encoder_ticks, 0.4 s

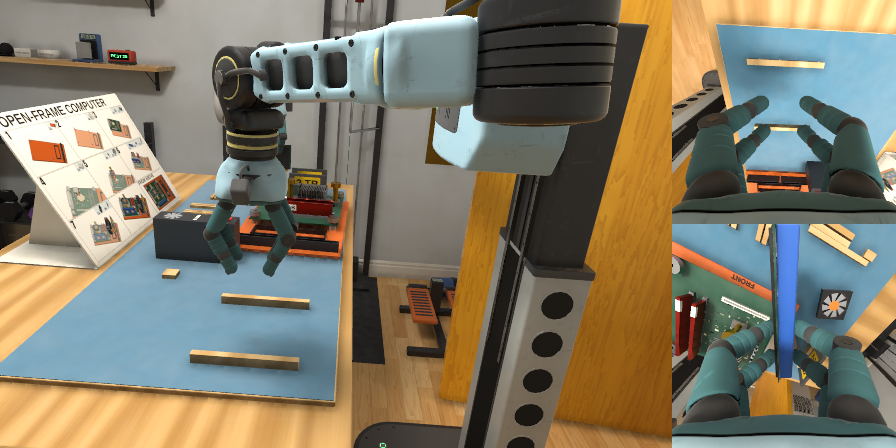R joints 100 62 -104 99 -86 84 -78, 486 -312 155, 0 0 -100, 41 -91 0, 13, tips 19 -15 129, 19 15 130, -19 15 130, -19 -15 130. L joints 108 78 -114 120 90 -83 -137, 402 320 142, 0 0 -100, 100 4 0, 31, tips 19 24 131, 19 -23 131, -19 -24 131, -19 24 131. Torso joints 746. Base. Camera 291 857 396, 1 -94 -35, -100 -4 6
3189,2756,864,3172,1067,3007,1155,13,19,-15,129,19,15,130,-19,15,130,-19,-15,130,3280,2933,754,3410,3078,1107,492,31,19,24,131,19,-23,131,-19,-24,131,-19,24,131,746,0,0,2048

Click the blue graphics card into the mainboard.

3195,2722,846,3217,1071,2988,829,0,19,13,112,19,-28,97,-19,-28,96,-19,28,96,3281,2933,754,3411,3078,1106,492,31,19,23,131,19,-23,131,-19,-24,131,-19,24,131,745,0,0,2048
